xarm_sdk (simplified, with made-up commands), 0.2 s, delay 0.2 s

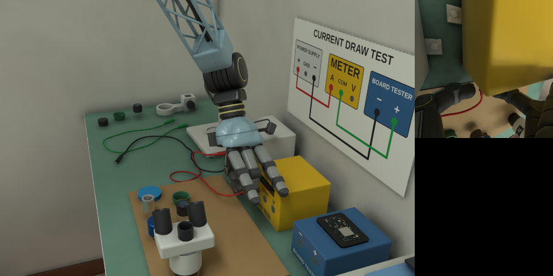R 698 -335 802, -20 -41 -89, -41 -79 45, 25, tips 0 -27 157, 30 126 156, 0 21 159, -30 120 161. Camera 101 -793 1321, 64 62 -45, 69 -72 -1
arm.set_servo_cartesian([697.6, -335.1, 801.5, 153.1, -0.5, -27.0])
arm.set_gripper_position(138)
arm.move_thumb(0.0, -26.7, 157.2)
arm.move_index(30.3, 125.9, 155.9)
arm.move_middle(0.0, 21.3, 159.0)
arm.move_ring(-30.3, 120.3, 161.0)

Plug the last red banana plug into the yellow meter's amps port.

arm.set_servo_cartesian([697.3, -330.4, 808.3, 153.3, 0.0, -27.4])
arm.set_gripper_position(119)
arm.move_thumb(0.0, -23.6, 157.9)
arm.move_index(30.3, 125.3, 156.5)
arm.move_middle(0.0, 21.7, 160.2)
arm.move_ring(-30.3, 124.6, 156.8)
